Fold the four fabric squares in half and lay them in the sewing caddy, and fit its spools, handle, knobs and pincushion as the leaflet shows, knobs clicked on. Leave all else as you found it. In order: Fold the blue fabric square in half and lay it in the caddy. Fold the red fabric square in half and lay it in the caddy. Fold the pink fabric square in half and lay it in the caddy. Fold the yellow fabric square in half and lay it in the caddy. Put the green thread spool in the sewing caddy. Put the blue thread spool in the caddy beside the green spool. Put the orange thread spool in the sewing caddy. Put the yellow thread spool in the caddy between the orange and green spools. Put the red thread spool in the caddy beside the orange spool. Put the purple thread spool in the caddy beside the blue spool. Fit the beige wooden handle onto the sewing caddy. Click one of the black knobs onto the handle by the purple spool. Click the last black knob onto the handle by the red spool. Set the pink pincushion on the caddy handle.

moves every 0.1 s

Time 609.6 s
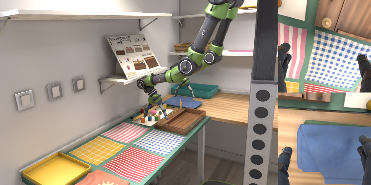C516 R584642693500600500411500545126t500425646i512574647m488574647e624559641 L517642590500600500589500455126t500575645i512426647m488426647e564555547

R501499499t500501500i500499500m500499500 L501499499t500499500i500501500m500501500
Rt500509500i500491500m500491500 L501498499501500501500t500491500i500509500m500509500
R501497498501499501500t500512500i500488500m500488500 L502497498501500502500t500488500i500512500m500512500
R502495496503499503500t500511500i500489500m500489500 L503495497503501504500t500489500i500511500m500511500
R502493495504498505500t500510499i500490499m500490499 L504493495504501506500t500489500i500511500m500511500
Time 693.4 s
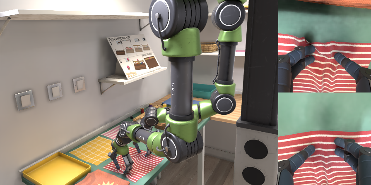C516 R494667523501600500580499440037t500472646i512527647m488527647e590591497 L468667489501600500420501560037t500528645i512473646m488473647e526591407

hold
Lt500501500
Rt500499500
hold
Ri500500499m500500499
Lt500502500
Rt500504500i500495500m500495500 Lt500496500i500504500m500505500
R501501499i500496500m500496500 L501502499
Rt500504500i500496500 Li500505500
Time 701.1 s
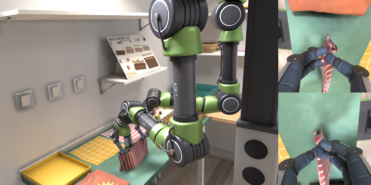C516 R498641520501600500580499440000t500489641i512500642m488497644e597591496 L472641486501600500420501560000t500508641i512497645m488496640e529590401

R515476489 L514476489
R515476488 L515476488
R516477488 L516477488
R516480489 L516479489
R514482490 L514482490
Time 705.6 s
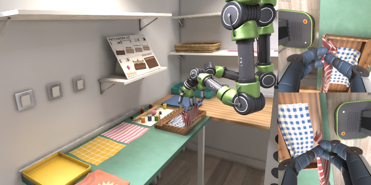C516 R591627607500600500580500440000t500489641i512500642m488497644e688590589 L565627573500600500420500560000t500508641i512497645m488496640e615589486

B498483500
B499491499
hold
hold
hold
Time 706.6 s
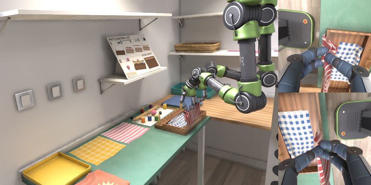C516 R594627610500600500580499440000t500489641i512500642m488497644e691590592 L568627577501600500420500560000t500508641i512497645m488496640e618589490

R512504506 L513504506
R516506509 L517506509
R520509513 L521508513
R521511515 L523511515
R520513515 L521513516
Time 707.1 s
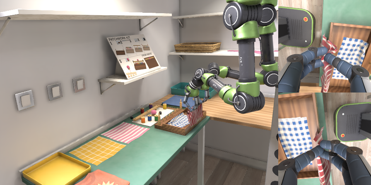C516 R600630614501600500580499440000t500489641i512500642m488496644e697589590 L574630581500600500420500560000t500508641i512497645m488496640e616589490

R517514514 L518514514500500501500
R514516512 L514516512
R510517510 L510516509
R505518507 L505518507
R500519505 L500519505
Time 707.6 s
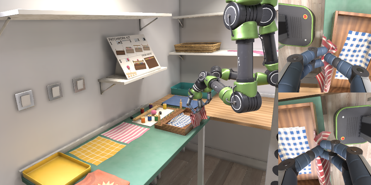C516 R605637619500600500580499440000t500489641i512500642m488496644e702587587 L580637586499600500420500560000t500507641i512497645m488496640e614590492

R494521506 L494521506
R489521509 L489521508
R486518511 L486518511
R484513512 L483513512
R482509513 L481509514
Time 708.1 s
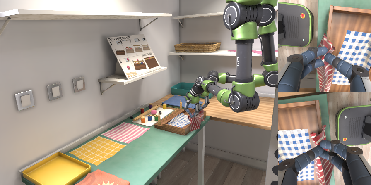C516 R601644622501600500580499440000t500489641i512500642m488496644e697589588 L576644589500600500420500560000t500507641i512497645m488496640e613590496

R480506515500499501500 L480506514
R479505516 L479505515
R479505516 L479505515
R479505516 L479506515
R480507515 L480506515
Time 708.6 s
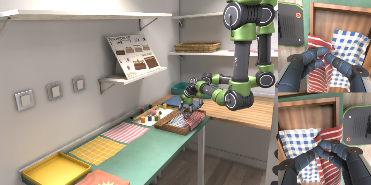C516 R593647629500600499580500440000t500489641i512500642m488496644e687590590 L568647595500600500420500560000t500507641i512497645m488496640e611591504

R481508514 L480508514
R482510513 L481509513
R483510512 L483510512
R486510511 L486509510
R489507508 L490508507
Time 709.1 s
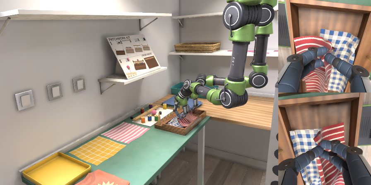C516 R584651635500600499580500440000t500489641i512500642m488496644e679591593 L559651602500600500420500560000t500507641i512497645m488496640e608591512

R493505505 L493506505
R496502503 L496503502
L498501501
R500500500
hold
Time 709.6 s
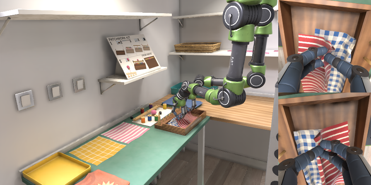C516 R582653636500600499580500440000t500489641i512500642m488496644e677591594 L557653603500600500420500560000t500507641i512497645m488496640e607590514

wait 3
R500500499
hold
hold
R501499499
hold
R501499499
hold
R500500500 L500500500
R499501500 L499501500
R497503502 L496503501500499500500
R495505503501501500500 L494505502
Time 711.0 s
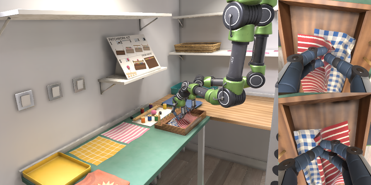C516 R582653636500600499580500440000t500489641i512500642m488496644e676591594 L557653603500600500420500560000t500507641i512497645m488496640e607590514

R492507505 L492507504
R490510507 L490510505
R489511508 L488511507500500499500
R489513509 L487512508
R489512508 L488512507
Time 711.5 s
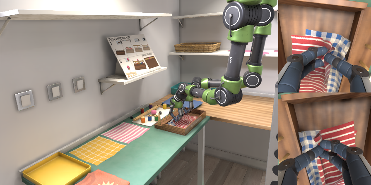C516 R578657639500600500580500440000t500489641i512500642m488496644e671591596 L553657606501600500420501559000t500507641i512497645m488496640e604590518

R491511507 L490511506
R493508506 L492509505
R495506504 L495506503
R497504503 L497503502
hold
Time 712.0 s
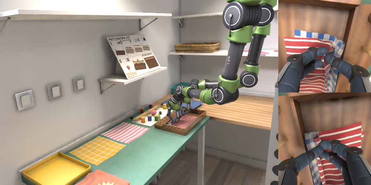C516 R575661642500600500580500440000t500489641i512500642m488496644e667590598 L550661608501600500420501560000t500507641i512497645m488496640e602589522

L499501500
hold
L500500499
hold
Rt500526485 Lt500473483m500511495
Rt500518491i500491495m500488491 Lt500482489i500517490m500505498
R501499499t500502500i500508502m500508500 L501498499t500500499i500498499m500493504
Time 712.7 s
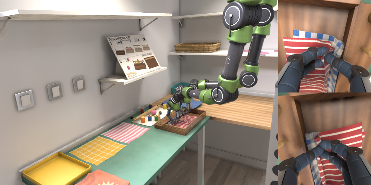C516 R574661642500600500580500440000t500489641i512501642m488497644e667590598 L549661608501600500420501560000t500507641i512497645m488496641e602589522

R501498499t500490504i500519504m500522502 L501497498500500501500t500513504i500484502m500484506
R502497499t500487505i500521505m500525503 L502497498t500516505i500481502m500483506
R502496498t500487505i500517504m500521503 L502497498t500516504i500483502m500487503
R502496498t500494502i500508502m500510502 L502496498t500507502i500492501m500494501
R502496498i500502500m500502500 L502496498t500501500i500498500m500499500
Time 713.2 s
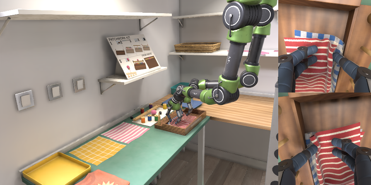C516 R575660642500600500580500440028t500477646i512522647m488522647e668590598 L550660608500600500420500560028t500523646i512478647m488478647e602589522

R502497498500499500500 L502496498t500499500
L502497498
R502498499t500501499
R501498499500500500500
hold
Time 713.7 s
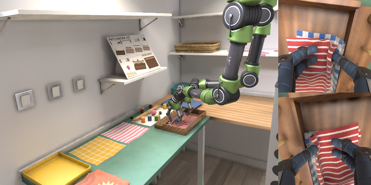C516 R575660641500600500580500440026t500478645i512521646m488521646e668590597 L550660607500600500420500560027t500522646i512478647m488479647e603589521

hold
R501497499 L501496500
R501493499 L501493499
R502488499 L501487499500501500500
R502483499 L502483499
R503477498 L502477498
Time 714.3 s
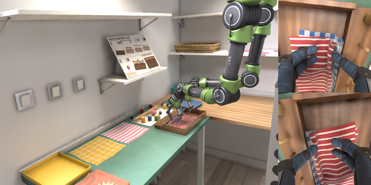C516 R576657641500600500580500440026t500478645i512521646m488521646e669590597 L550656607500600500420500560027t500522646i512478647m488479647e603589520

R504473498 L503473497
R505470496 L505471496
R506470495 L506470495
R506472495 L507473495
R507476495 L507476495
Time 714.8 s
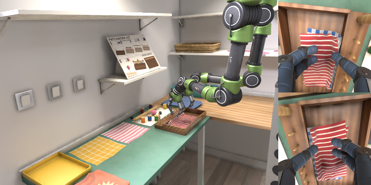C516 R577644640500600500580500440026t500478645i512521646m488521646e671591596 L552644606500600500420500560027t500522646i512478647m488479647e604590518

R506482495 L506482496
R505487496 L505487496500500500500
hold
L502496498
hold
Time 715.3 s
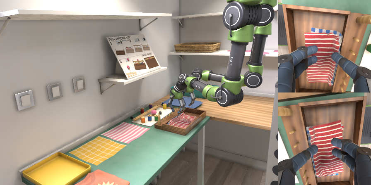C516 R579640639500600500580500440026t500478645i512521646m488521646e673591595 L553640605500600500420500560027t500522646i512478647m488479647e605590517

hold
hold
L503500498499500499500t500491500i500508500m500509500
L505501495498500496500t500495499i500503499m500504499
L508504492495500493500t500484494i500513496m500513496
L511507488493500490500t500495500i500505500m500506500
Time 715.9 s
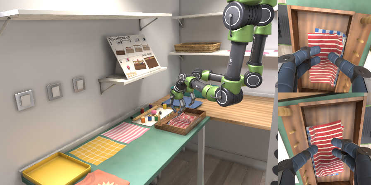C516 R579640639500600500580500440026t500478645i512521646m488521646e673591595 L555641603504600497420506560008t500512643i512486645m488487645e605590517

L514510485491500487500t500498501i500502501m500503501
L516513483489500486500t500502503i500501502m500500502
L516515483489500486500t500496499i500504499m500504499
L516516483489500486500t500482491i500514494m500515493
L514517485491500487500t500497499i500502499m500503499
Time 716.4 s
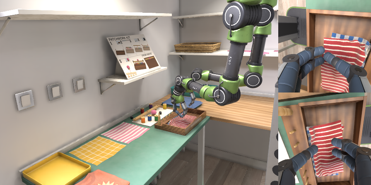C516 R579640639500600500580500440026t500478645i512521646m488521646e673591595 L561647597523596482424529558000t500504641i512494644m488495644e603589520

L512519487492500489500t500505503i500498502m500496502
L510520490494500492500t500508504m500494503
L508520492495500494500
L505521495497500496500
L503521497t500501500
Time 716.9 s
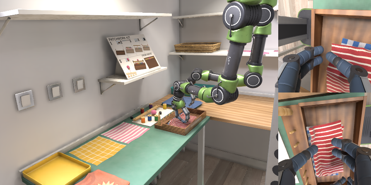C516 R579640639500600500580500440026t500478645i512521646m488521646e673591595 L565655593533591475427541555004t500511645i512490647m488490647e601589522

L502521498
L501519498
L501515499
L501511499
hold
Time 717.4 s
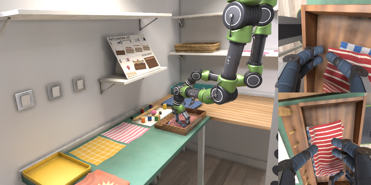C516 R579640639500600500580500440026t500478645i512521646m488521646e673591595 L565662593533591475427542555005t500512645i512490647m488490647e601589523

hold
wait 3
L500500500
L500501500
L500502500
L500502499
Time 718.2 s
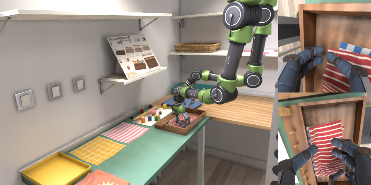C516 R579640639500600500580500440026t500478645i512521646m488521646e673591595 L565663593533591475427542555005t500511645i512490647m488490647e601589523

hold
L501502499
L501502499
L500499499t500502501
L501499499
Lt500503502
hold
Lt500503502
Lt500503501
hold
Lt500504501
L500500500
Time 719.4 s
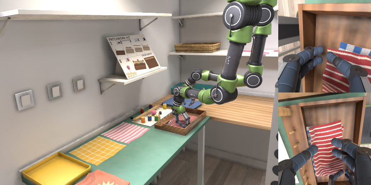C516 R579640639500600500580500440026t500478645i512521646m488521646e673591595 L565663593533591475427542555004t500511645i512490647m488490647e601589523

L499500502
L498500504
L497500506
L497500507
L497500507
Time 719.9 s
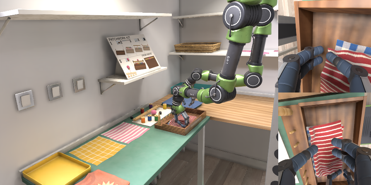C516 R579640639500600500580500440026t500478645i512521646m488521646e673591595 L564663595533591475427542555005t500511645i512490647m488490647e600588525

L497500507
L498500506t500504501
hold
L499501502
hold
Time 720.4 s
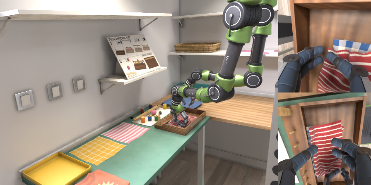C516 R579640639500600500580500440026t500478645i512521646m488521646e673591595 L563663597533591475427542555005t500512645i512490647m488490647e599588527

hold
hold
R501499499t500497500i500502500m500502500 L501497499
R501498497t500494500i500506500m500506500 L501493499501499501500
R502496495 L501486499502499502500
R502494493 L501480499502500503500t500500501
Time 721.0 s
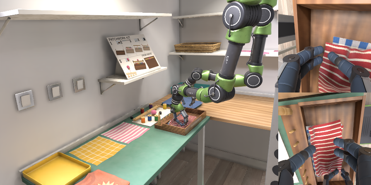C516 R579640638500600500580500440036t500473645i512526646m488526646e673591595 L563660597532592476427540555008t500515646i512490647m488490647e599588526

R503493491 L501473498503500505500t500497499
R503491489 L500469498505500506500
R503491487 L499467496506500508500
R503491486 L497466495507500509500
R503491485 L495467492507500509500
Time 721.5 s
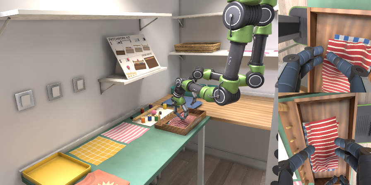C516 R580637634500600500580500440038t500472645i512527646m488527646e675591594 L562649596524595482424530557005t500512645i512490647m488490647e603589520

R502490484 L492467490507500510500
R502490483 L489468488508500511500
R501490482 L488469486509500512500
R502491483 L487472485509500512500
R501492485 L488476486508500511500
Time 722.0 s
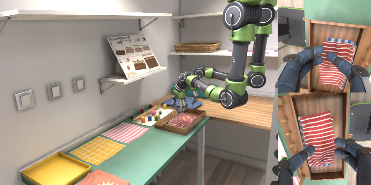C516 R580633627500600500580500440038t500472645i512527646m488527646e677591594 L557636592508600495420509560005t500512645i512490647m488490647e608591510

R501494488 L490482488506500509500
R501496491 L493487492504500506500
L496492495502500504500
hold
hold
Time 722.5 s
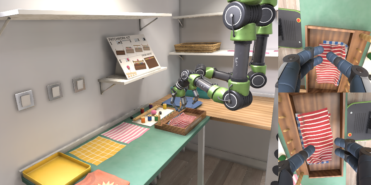C516 R580632624500600500580500440038t500472645i512527646m488527646e677591593 L554632589501600500420501560005t500512645i512490647m488490647e611591505

R501499499
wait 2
B501502500
B505510500
B510521501
B515531501
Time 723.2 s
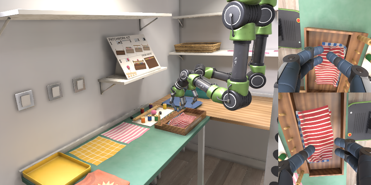C516 R577631623499600500580500440038t500472645i512527646m488527646e673591591 L551631588500600499420500560005t500512645i512490647m488490647e606591503

B519540501
B523548502
B526554502
B527557502
B528559502
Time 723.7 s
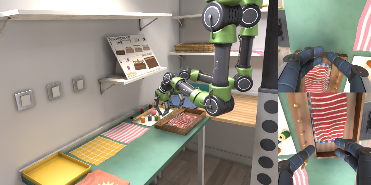C516 R549632608500600500581500441038t500472645i512527646m488527646e647591578 L524632573500600500419500559005t500512645i512490647m488490647e581591489

B527558502
B526556502
B524551501
B522545501
B518537501
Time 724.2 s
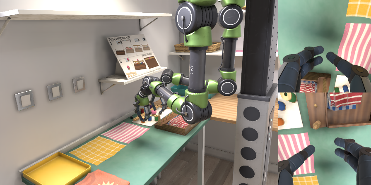C516 R522632594500600500581500441038t500472645i512527646m488527646e618591563 L497632558501600500419501559005t500512645i512490647m488490647e552591474

B514528501
B508517501
B503507501
hold
hold
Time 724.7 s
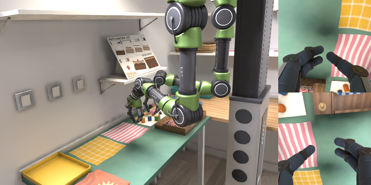C516 R512632588500600500581500442038t500472645i512527646m488527646e610591559 L486632553500600500419500559005t500512645i512490647m488490647e544591469

hold
R498500499
hold
hold
hold
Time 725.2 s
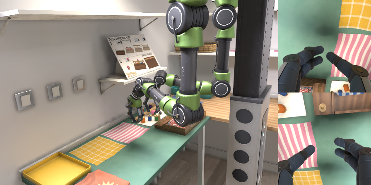C516 R512632588500600500581500442038t500472645i512527646m488527646e609591559 L486632553500600500419501558005t500512645i512490647m488490647e544591470

hold
hold
hold
hold
hold
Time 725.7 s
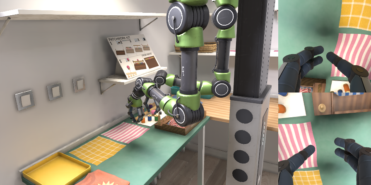C516 R512632588500600500581500442038t500472645i512527646m488527646e609591559 L487632553500600500419500559005t500512645i512490647m488490647e544591470

R499502500 L499502500t500508500i500491500m500491500
R498505502 L498505502t500516500i500483500m500483500
R495510505 L494510505
R492515508 L491514508
R488520511500501500500 L487519511500501500500
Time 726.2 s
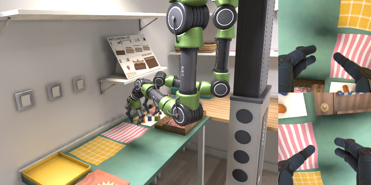C516 R511634590500600500581500442038t500472645i512527646m488527646e608591559 L485635554500600500419501559035t500527645i512474647m488474647e543591471

R485523513 L484523513
R482524515 L481524515
R482524515 L480524516
R481522516 L480523516501501501500
R481522516500501500500 L479522516
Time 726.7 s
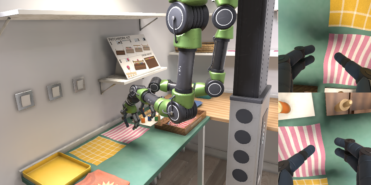C516 R504644596500600500581500441038t500472645i512527646m488527646e601590561 L477644560501600499420501559038t500528645i512473647m488473647e539590478

R480520516 L478520516
R479519516 L478519517
R478518517 L478518517
R477517517 L477517517
R476516518 L476516518
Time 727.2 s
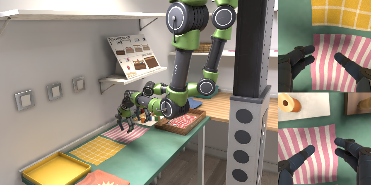C516 R496652602501600500580499440038t500472645i512527646m488527646e590589565 L469652567500600500420500560038t500528645i512473647m488473647e532589487

R475515518 L475515518
R475514519 L475514519
R475513519 L475512519
R476511518 L476511517500500500500
R479509515 L479509515
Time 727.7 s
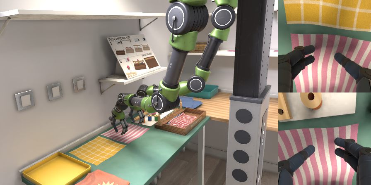C516 R484659610501600500580499440038t500472645i512527646m488527646e578584571 L458658575500600500420500560038t500528645i512473647m488473647e523584497

R484506512 L484506511
R489503508 L489503508
R494501504 L494501504
hold
hold
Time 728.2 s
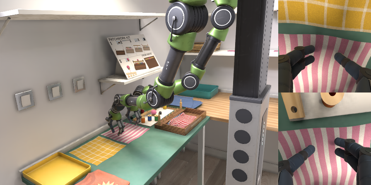C516 R479660614501600500580499440038t500472645i512527646m488527646e571581573 L453660579500600500420500560038t500528645i512473647m488473647e519581502

R501499500
hold
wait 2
R501501499 L501501500
R501502499 L501502500
R501505499 L501505500
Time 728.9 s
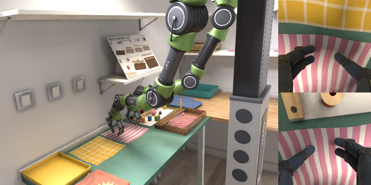C516 R479661614500600500580500440038t500472645i512527646m488527646e571581574 L453661579500600500420500560038t500528645i512473647m488473647e518581503

R501507500 L501507500
R501510500 L501510500
R501511500 L500511500
R501511499 L500512500
R501510499 L500510500
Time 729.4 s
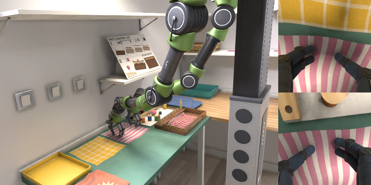C516 R480665614501600500580499440038t500472645i512527646m488527646e570581574 L453665579500600500420500560038t500528645i512473647m488473647e517580504

R501508499 L501508500
R501505499 L501506500
hold
hold
hold
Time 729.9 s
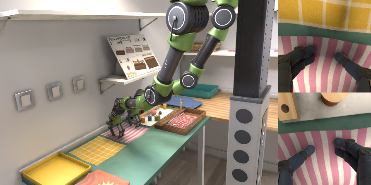C516 R479667614500600500580500440038t500472645i512527646m488527646e569580574 L453667579500600500420500560038t500528645i512473646m488473646e516579505

Rt500499501
hold
Ri500500501m500500501
Lt500501500
L501502499500500500500i500501500
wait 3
Rt500505500i500494500m500494500 Lt500496500i500505500m500505500
hold
Rt500506500 Lt500496500
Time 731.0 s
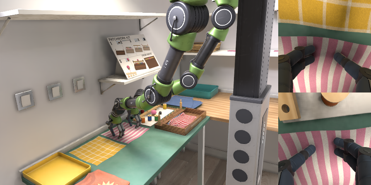C516 R479666614500600500580500440033t500474646i512525647m488525647e569580575 L453667579501600499420501560035t500526645i512474647m488474646e516579506

Rt500506500i500494500m500494500 Lt500496500i500505500m500505500
Rt500506500i500494500m500494500 L500501500t500496500i500505500
R501503500t500506500i500494500m500494500 Lt500496500i500505500m500501500
Rt500506499i500493499m500493499 Lt500496500i500505500
Rt500506499i500498499m500494499 Lt500496500i500501500m500499500
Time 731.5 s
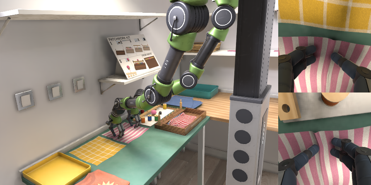C516 R479666614500600500580500440021t500481646i512522648m488517647e569580575 L453667579501600499420501560028t500520645i512475647m488476647e516579506

R501502500t500506499m500494499 Lt500496500
Rt500505500m500495500 L500502500t500496500
Rt500505500i500499500m500496500 Lt500496500
Rt500504500m500496500 Lt500496500i500501500
R502502499t500505500m500495500 Lt500496500
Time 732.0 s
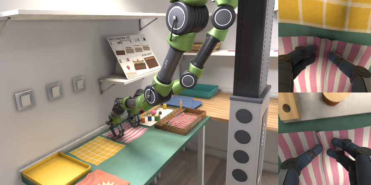C516 R479667614500600500580500440010t500488645i512522647m488510647e569580575 L453667579501600499420501560023t500515645i512474647m488474647e516579506

Rt500504500m500495500 Lt500496500
Rt500504500m500495500 Lt500496500i500501500
Rt500504500m500495500 Lt500496500
R502503500t500504500m500494500 Lt500496500
R501503500t500505500m500499500 Lt500495500
